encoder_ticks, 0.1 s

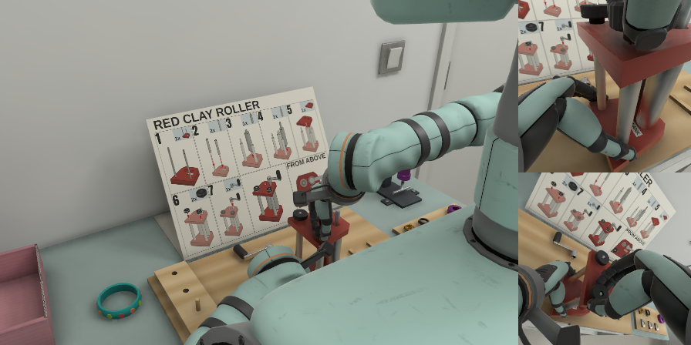R joints 69 59 -72 135 88 -124 153, 400 -172 160, 0 1 -100, 92 -39 -1, 22, tips 12 21 104, 18 55 105, 3 56 106. L joints 38 3 -56 85 21 -60 107, 435 -175 36, -1 -68 -73, -100 -1 2, 76, tips 15 6 104, 20 -81 107, 5 -84 107. Torso joints 323. Base. Camera -91 240 614, 76 -45 -48, -51 -86 0
2836,2723,1234,3581,3048,641,3794,22,12,21,104,18,55,105,3,56,106,2481,2086,1411,3015,2288,1365,3262,76,15,6,104,20,-81,107,5,-84,107,323,0,0,2048

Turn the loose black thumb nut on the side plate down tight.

2736,2794,1326,3607,2889,881,3381,26,12,19,104,18,58,105,3,59,106,2479,2085,1407,3012,2270,1367,3262,61,8,-40,100,18,-63,109,5,-67,106,323,0,0,2048
